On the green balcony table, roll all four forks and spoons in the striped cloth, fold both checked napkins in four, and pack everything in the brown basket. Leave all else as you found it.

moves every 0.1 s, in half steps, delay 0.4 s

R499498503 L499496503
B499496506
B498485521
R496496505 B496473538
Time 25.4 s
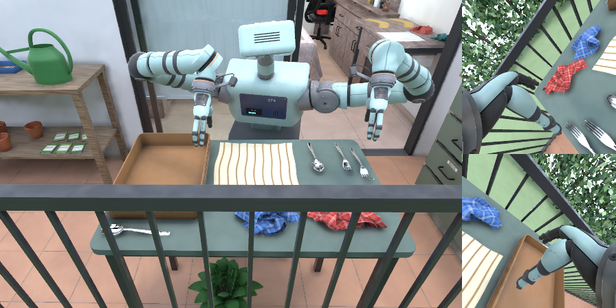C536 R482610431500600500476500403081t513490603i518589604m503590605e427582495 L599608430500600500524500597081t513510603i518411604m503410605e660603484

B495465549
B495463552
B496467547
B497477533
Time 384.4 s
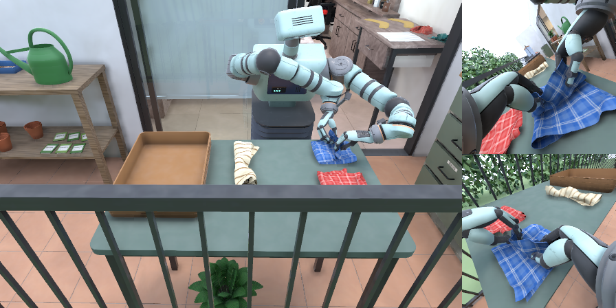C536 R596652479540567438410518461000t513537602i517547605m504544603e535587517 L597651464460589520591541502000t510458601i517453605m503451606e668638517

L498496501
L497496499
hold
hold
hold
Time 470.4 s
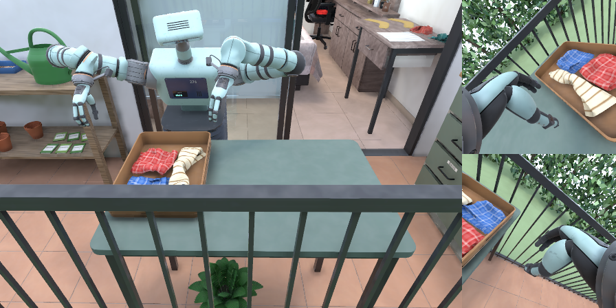C536 R384616467515598489479492403040t513513604i518566605m503566605e330587548 L492609463484599504524500597070t513502605i518419606m503420605e562592525

L554492517501506502500
L532494512
L510496506
hold
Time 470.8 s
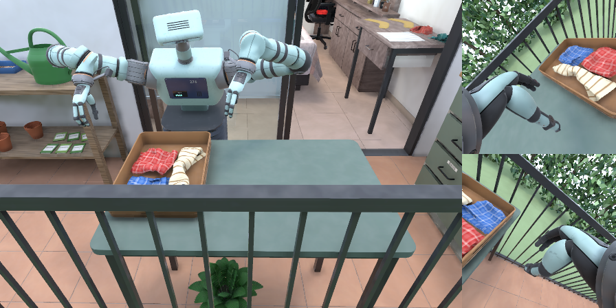C536 R384616467515598489479492403040t513513604i518566605m503566605e330587548 L505607467484599505529500596081t512508604i518413605m503413605e569593533

hold
hold
hold
hold
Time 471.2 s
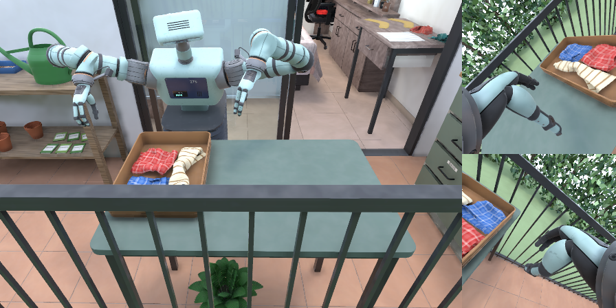C536 R384616466515598489479492403040t513513604i518566605m503566605e330587548 L509606468483598506530499595081t513511603i518411604m503411605e571594536

hold
hold
hold
hold
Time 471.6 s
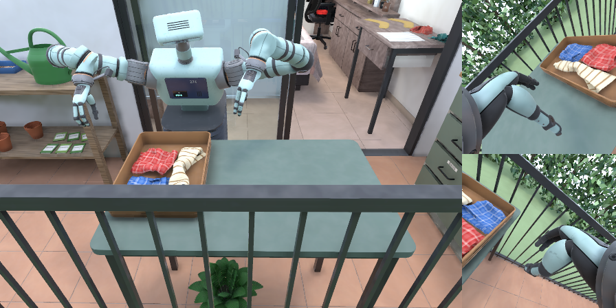C536 R384616467515598489479492403040t513513604i518566605m503566605e330587548 L509606468483598506530499595081t512511603i518411604m503411605e571594536

hold
hold
hold
hold
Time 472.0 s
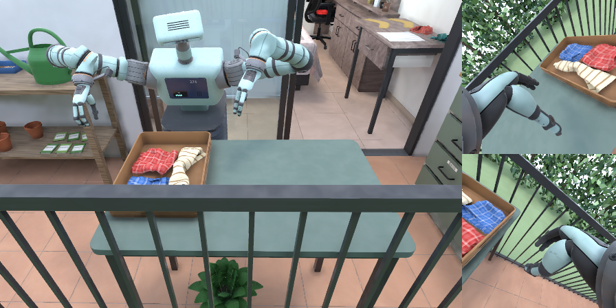C536 R384616467515598489479492403040t513513604i518566605m503566605e330587548 L509606468483598506530499595081t512511603i518411604m503411605e571594536

done
